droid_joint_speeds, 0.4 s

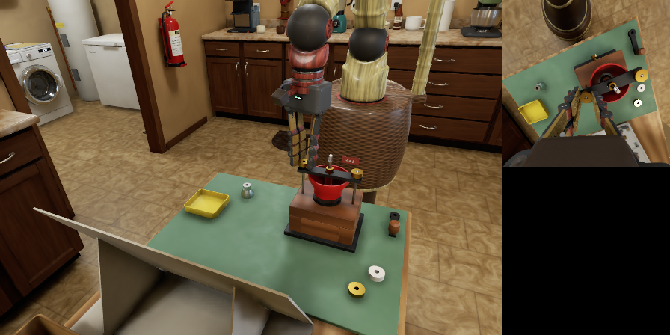R joints 7 17 25 87 0 51 -164, 626 -70 1034, 0 0 -100, 39 92 0, 24. Torso joints 254. Camera 1267 78 1399, -79 -35 -51, -38 93 -5

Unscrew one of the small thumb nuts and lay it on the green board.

[0.00, 0.01, 0.00, -0.01, 0.00, 0.00, -0.09, 0.74, 0.000]
